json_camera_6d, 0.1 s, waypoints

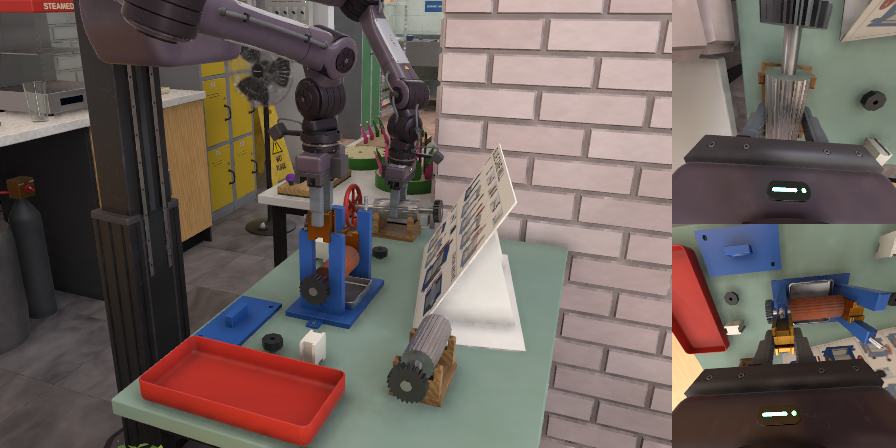R -25 -13 1057, 0 94 34, 39 -32 86, 26. L 154 -38 1502, -5 93 36, -38 32 -87, 49. Base. Camera 552, 0 -94 -35
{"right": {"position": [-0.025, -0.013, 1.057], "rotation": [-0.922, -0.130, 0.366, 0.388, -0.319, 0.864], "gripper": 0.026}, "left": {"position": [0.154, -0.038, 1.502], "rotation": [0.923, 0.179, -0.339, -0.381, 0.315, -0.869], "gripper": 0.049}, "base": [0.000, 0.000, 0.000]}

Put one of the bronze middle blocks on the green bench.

{"right": {"position": [-0.025, -0.057, 1.041], "rotation": [-0.922, -0.135, 0.364, 0.388, -0.317, 0.865], "gripper": 0.000}, "left": {"position": [0.154, -0.037, 1.502], "rotation": [0.923, 0.171, -0.344, -0.382, 0.317, -0.868], "gripper": 0.043}, "base": [0.000, 0.000, 0.000]}
